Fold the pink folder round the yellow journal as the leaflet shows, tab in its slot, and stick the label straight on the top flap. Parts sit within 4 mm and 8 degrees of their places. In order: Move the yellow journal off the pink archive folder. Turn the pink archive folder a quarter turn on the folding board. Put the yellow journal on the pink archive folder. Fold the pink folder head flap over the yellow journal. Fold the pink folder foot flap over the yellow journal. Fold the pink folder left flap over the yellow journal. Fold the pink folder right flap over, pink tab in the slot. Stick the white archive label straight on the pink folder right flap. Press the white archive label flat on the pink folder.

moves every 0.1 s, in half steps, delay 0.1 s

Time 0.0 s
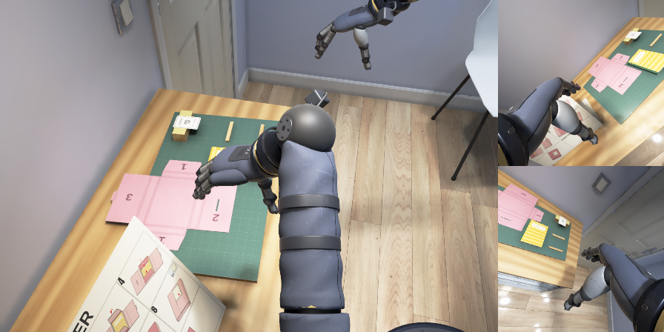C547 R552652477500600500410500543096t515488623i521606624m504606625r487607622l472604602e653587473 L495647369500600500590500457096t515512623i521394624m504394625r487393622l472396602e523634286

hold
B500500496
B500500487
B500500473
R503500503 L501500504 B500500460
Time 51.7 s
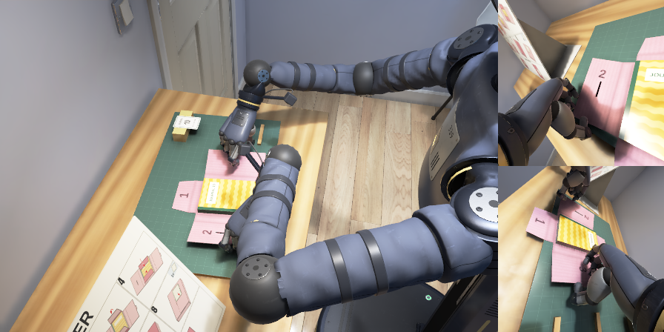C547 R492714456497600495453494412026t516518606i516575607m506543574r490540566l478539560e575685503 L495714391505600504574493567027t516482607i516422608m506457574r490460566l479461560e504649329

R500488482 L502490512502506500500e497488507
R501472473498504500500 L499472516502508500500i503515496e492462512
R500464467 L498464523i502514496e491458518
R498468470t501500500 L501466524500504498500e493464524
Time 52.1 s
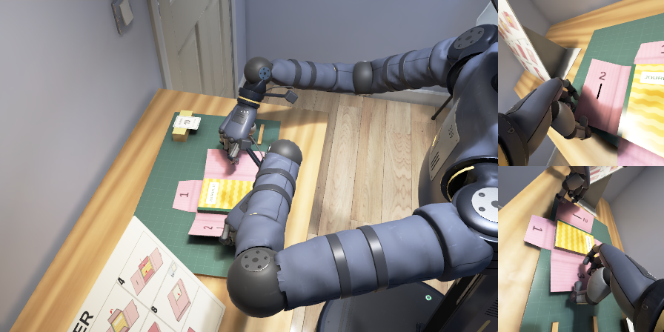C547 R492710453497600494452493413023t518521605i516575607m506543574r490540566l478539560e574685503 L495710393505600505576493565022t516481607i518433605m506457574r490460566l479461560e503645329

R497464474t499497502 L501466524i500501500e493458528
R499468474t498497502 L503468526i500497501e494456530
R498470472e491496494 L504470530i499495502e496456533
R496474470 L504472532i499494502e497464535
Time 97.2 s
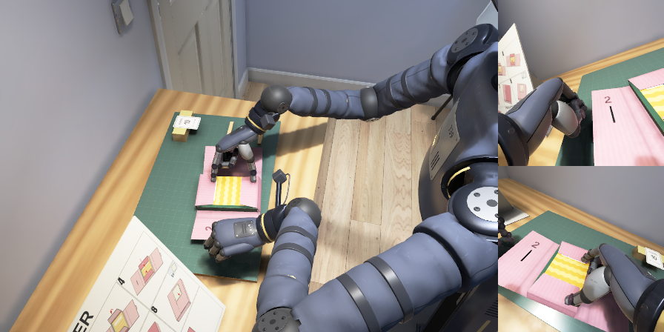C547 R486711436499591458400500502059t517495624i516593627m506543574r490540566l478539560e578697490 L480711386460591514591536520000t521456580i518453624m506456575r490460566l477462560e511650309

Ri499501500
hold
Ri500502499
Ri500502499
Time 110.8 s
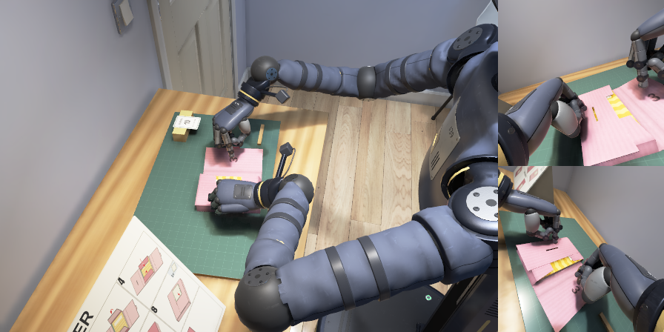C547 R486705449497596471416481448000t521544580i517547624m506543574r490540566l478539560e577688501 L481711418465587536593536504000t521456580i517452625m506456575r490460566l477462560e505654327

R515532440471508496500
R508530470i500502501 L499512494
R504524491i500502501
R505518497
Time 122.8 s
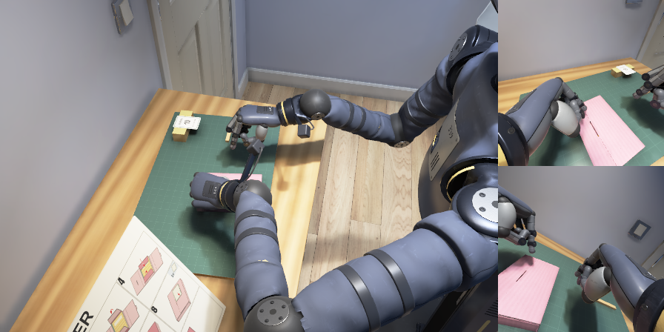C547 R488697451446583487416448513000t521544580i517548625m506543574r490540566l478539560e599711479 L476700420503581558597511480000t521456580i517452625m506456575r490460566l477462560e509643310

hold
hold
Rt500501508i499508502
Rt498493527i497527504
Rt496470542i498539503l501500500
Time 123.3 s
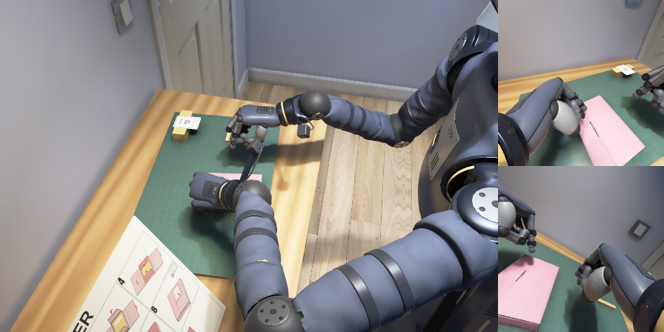C547 R488697451447584487416448513000t521544582i517550625m506543574r490540566l478539560e598711479 L476700420502581558597511480000t521456580i517452625m506456575r490460566l477462560e509643310

Rt495451533i499543497
Rt496453514i500532495
Rt498473500
Rt499488498
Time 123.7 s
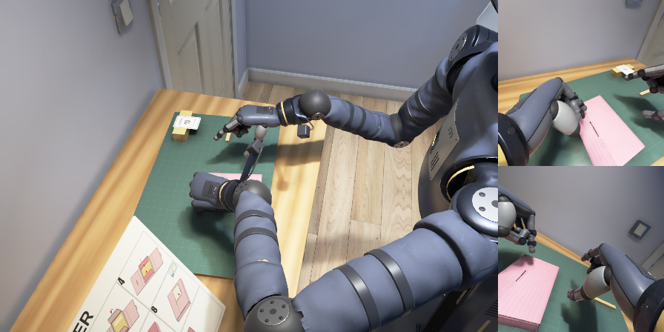C547 R488697451447584487416448513057t516499625i515599626m506544574r490540566l478539560e598711479 L476700420502581558597511480000t521456580i517452625m506456575r490460566l477462560e509643310

Rt500496499
hold
R501500504502500502500t500505502i500495502
R505502515503502504500t500512502i500489502
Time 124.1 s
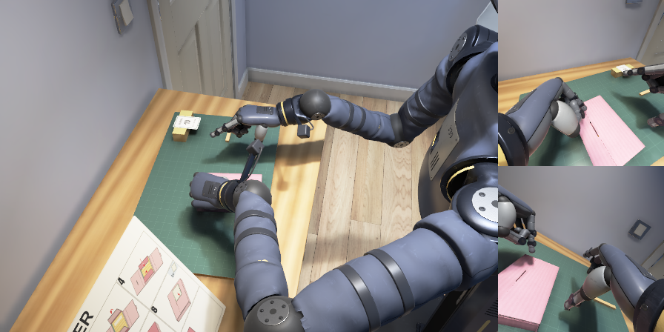C547 R487697451446583487416448512072t515488623i515606624m506544574r490540566l478539560e598711479 L476700420502581558597511480000t521456580i517452625m506456575r490460566l477462560e509643310

R509504527505504505500t500511501i500487501
R504504532505504505500t500511500i500488500
R497504535505504505500t500509500i500490500
R493506536505504505500t500510500i500488500
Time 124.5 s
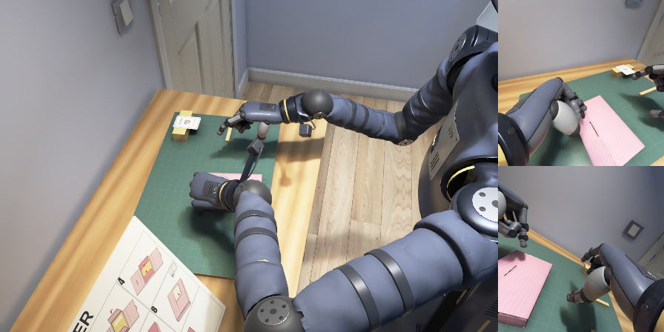C547 R488697457443582491418444513049t515503625i515589625m506544574r490540566l478539560e602711481 L476700420502581558597512480000t521456580i517452625m506456575r490460566l477462560e509643310

R491506535505502505500t500510500i500488500
R490506533505502507500t500509500i500489500
R490506533505504507500t500509500i500488500
R490506533503504505500t500509500i500494500
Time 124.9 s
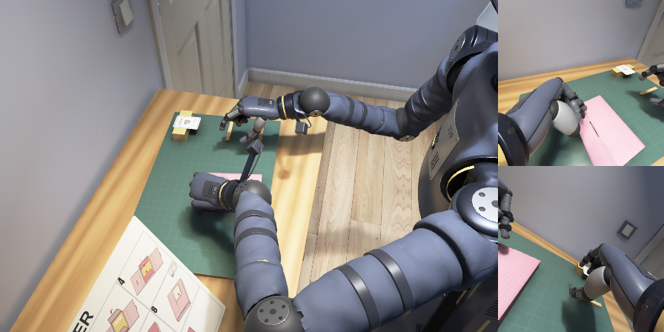C547 R486699465440580496421440512030t515515625i515575626m506543574r490540566l478539560e604710485 L476700420502581558597511480000t521456580i517452625m506456575r490460566l477461560e509643310

R488506533505504505500t500509500i500494500
R488508533505504505500t500501499i500496499
R488508531505502505500t500509498i501487497m500500499r500500498l501501498
R486508531505502505500t500504500i500499500m500500501r500500499l501500500
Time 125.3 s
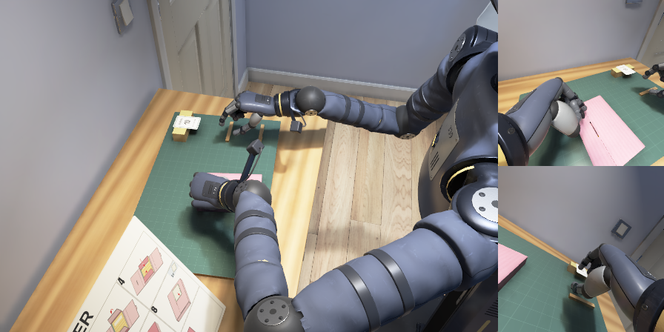C547 R483700472437577500423437512018t515522624i515567625m506543574r490540566l478539560e605709486 L476700420502581558597511480000t521456580i517452625m506456575r490460566l477462560e509643310

R484506532505504507500t501508499i501495499m500500499r500500499l500500499
R484508530505504507500t500498500i499505501m500501500
R483510528505502505500t500499501m500500501r500500501l500500501
R481510528505502505500t500498501m500500501l501500501
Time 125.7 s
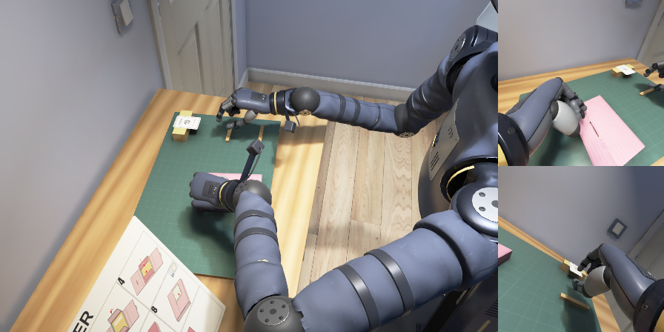C547 R480702479433574505427433511012t515528624i516564625m506544573r490540565l478539559e605709487 L476700420502581558597511480000t521456580i517452625m506456575r490460566l477462560e509643310

R481512526505502505500
R477516519505502505500
R478514513505504505500
R487508507
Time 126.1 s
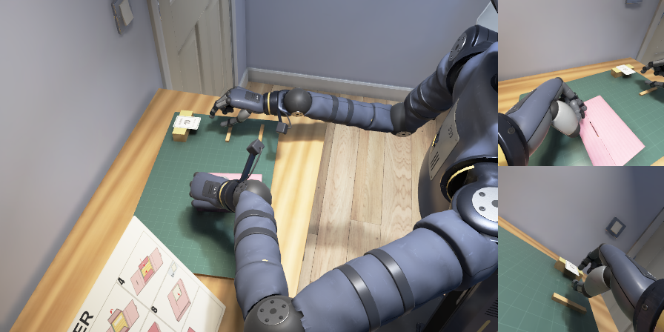C547 R475705484431571508429430509013t515527625i515566625m506544574r490540566l479539560e603708488 L476700420502581558597511480000t521456580i517452625m506456575r490460566l477462560e509643310

hold
hold
hold
hold
R480510504
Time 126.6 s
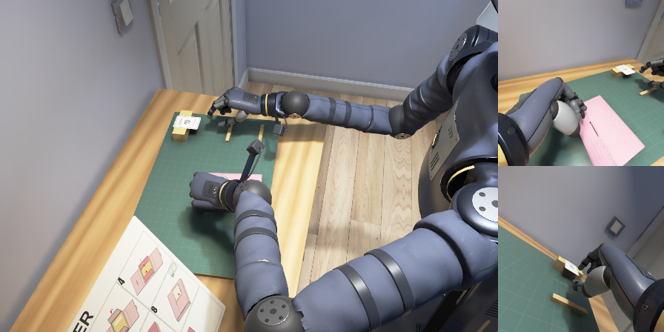C547 R474705485430571510430429510013t515527625i515566625m506544574r490540566l479539560e602709486 L476700420502581558597511480000t521456580i517452625m506456575r490460566l477462560e509643310

R461520508
R449520510
R447512509
R454504505
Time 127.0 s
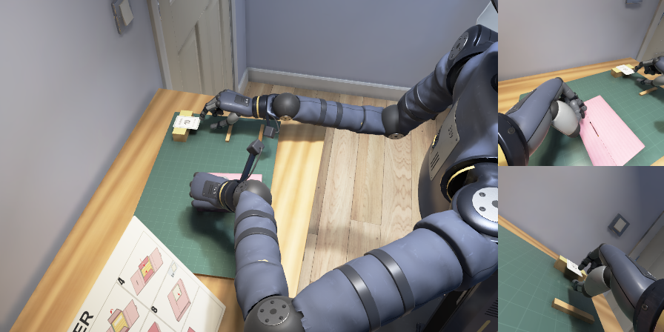C547 R467709486430571510430429510013t515527625i515566625m506544574r490540566l479539560e596708485 L476700420502581558597511480000t521456580i517452625m506456575r490460566l477462560e509643310

R466500505
R482498504
hold
hold
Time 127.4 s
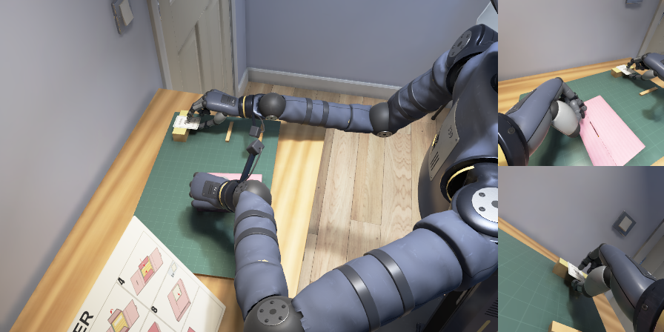C547 R459709487430571510430429510013t515527625i515566625m506544574r490540566l479539560e588705484 L476700420502581558597511480000t521456580i517452625m506456575r490460566l477461560e509643310

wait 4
R502498500
hold
hold
hold
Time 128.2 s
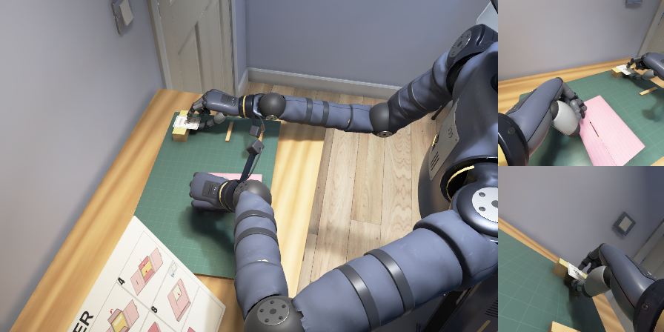C547 R459709487430571510430429510013t515527625i515566625m506544574r490540566l479539560e589706484 L476700420502581558597511480000t521456580i517452625m506456575r490460566l477461560e509643310

Rt500506500i500496500
R500498500
R500496500t499506500i500496500
R500494500t500505500i501496500
R500494500t500505500i501496500
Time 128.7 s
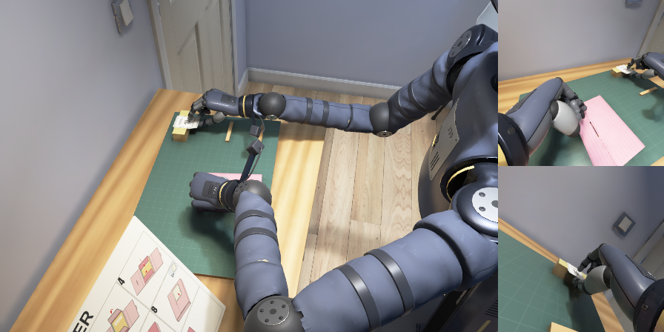C547 R459708487430571510430429510005t515533625i515562625m506544574r490540566l479539560e589705484 L476700420502581558597511480000t521456580i517452625m506456575r490460566l477461560e509643310

Rt500505500i500496500
R500496500t500505499i500496500
R500494500t500505499i500496500
R500494500t500505500i501495500
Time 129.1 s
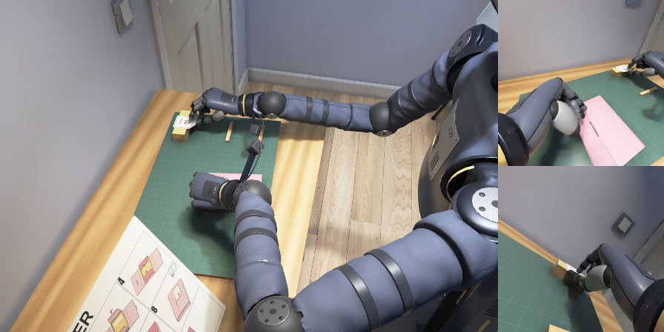C547 R459707487430571510430429510000t515539624i516557625m506544574r490540566l479539560e588705485 L476700420502581558597511480000t521456580i517452625m506456575r490460566l477461560e509643310

R500496500i501495500
hold
Rt500504498i500496498m500500499r500500499l500500499
R500500500t501506497i501494497m500500497r500500497l500500497
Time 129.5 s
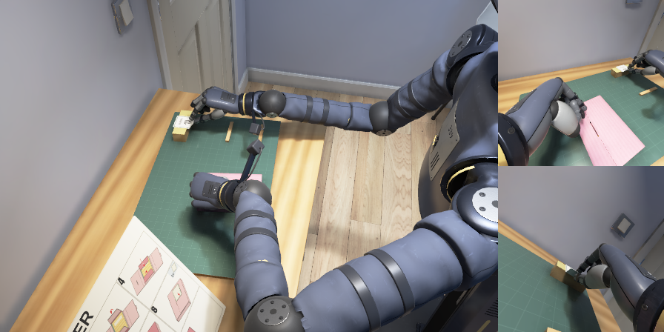C547 R459707487430571510430429510000t515541625i517554626m506544574r490540566l479539560e588705485 L476700420502581558597512480000t521456580i517452625m506456575r490460566l477461560e509643310

Rt501508498i501494498
Rm500500497r500500497l501500497
Rt500506498m500500497r500500497
Ri501493498m500500497r500500497l500501498
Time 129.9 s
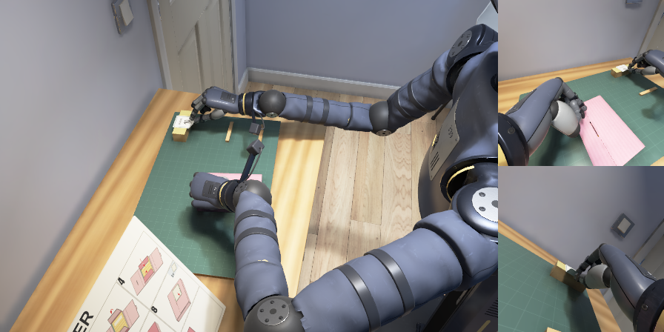C547 R459707487430571510430429510000t515542625i516554626m506544571r490540563l479539556e588705485 L476700420502581558597511480000t521456580i517452625m506456575r490460566l477462560e509643310

Rm500500497r500501498l500501498
R500498500m500500497r500501498
R500490500
R498480500
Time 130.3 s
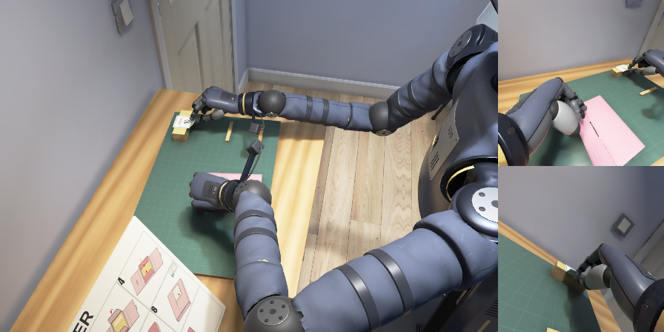C547 R459706487430571510430429510000t515542624i517553626m506544567r490541560l479540554e588705485 L476700420502581558597511480000t521456580i517452625m506456575r490460566l477462560e509643310

R496474501
R499470494
R514466469498500500500e504504497
R531464439
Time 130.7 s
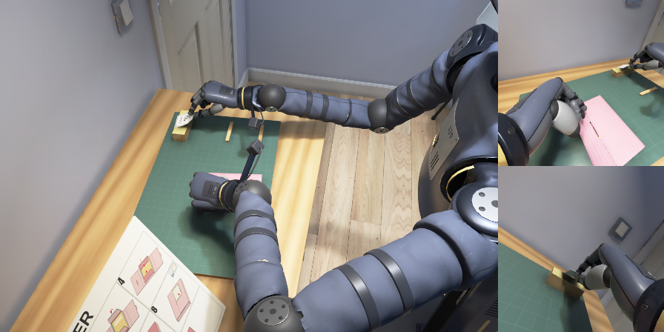C547 R459700486430571510430429510000t515542624i517553626m506544566r490541559l479540554e587704486 L476701420502581558597511480000t521456580i517452625m506456575r490460566l477462560e509643310

R542476422496500501500
R544486416496500501500
R544494416496500501500e526520466
R542498416496500501500e522510487
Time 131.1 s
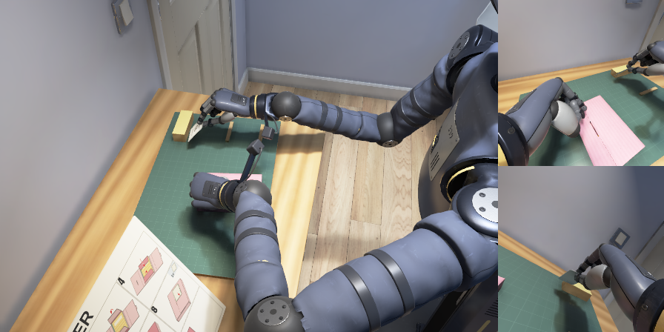C547 R468696469430571508430429512000t515542624i517553626m506544566r490541559l479540554e591709478 L476700420502581558597511480000t521456580i517452625m506456575r490460566l477462560e509643310

R542500416496500501500e520508490
R544500416496500501500e515506493
R544502414496500499500e513506491
R542506414e507504495
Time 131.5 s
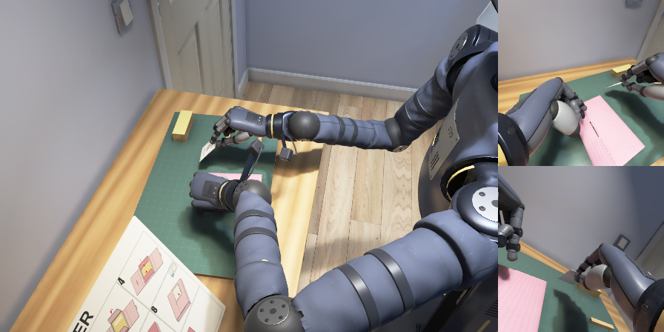C547 R478696450429570506431429514000t515542624i517553626m506544566r490541559l479540554e596711475 L476700420502581558597511480000t521456580i517452625m506456575r490460566l477461560e509643310

R542510416496498501500e504502497
R540514425496498501500e503504493
R526510454e501502494
R507502484e498500498
